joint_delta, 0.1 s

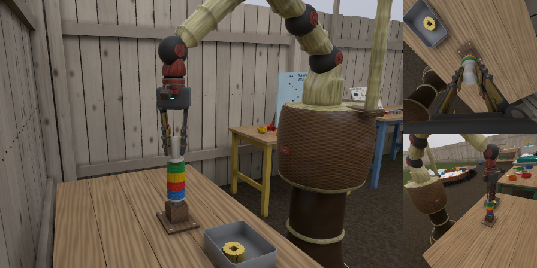R joints -14 52 -1 80 0 49 132, 730 181 242, 0 0 -100, 88 -47 0, 30. Torso joints 320. Camera 937 979 474, -33 -92 -22, -94 34 0

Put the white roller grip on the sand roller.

R500498507496500499772490
